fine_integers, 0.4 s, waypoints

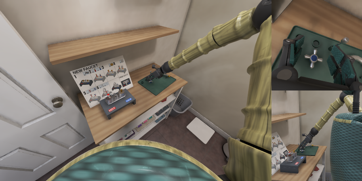R 856 -103 70, 43 49 -76, 75 -66 0, 70. Base. Head 3 46. Camera 130 4 616, 70 4 -72, 5 -100 0
85563,-10311,6963,-24690,-11151,-9126,6971,0,0,0,509,7977

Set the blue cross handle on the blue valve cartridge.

85659,-10359,4119,-24525,-11372,-9057,6918,-6,3,0,518,7974
